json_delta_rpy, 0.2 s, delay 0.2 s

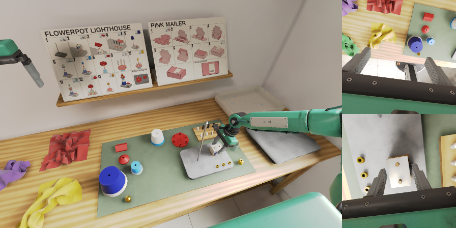R 525 -389 849, -2 33 -94, 100 3 -1, 51. L 627 328 1306, 0 0 -100, 0 -100 0, 110. Base. Head -15 44. Camera 136 -22 1558, 70 -18 -69, -26 -97 0

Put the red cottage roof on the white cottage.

{"right": {"position": {"x": 10.8, "y": 12.0, "z": 19.5}, "rotation": {"roll": 0.0, "pitch": -0.1, "yaw": -1.5}}}
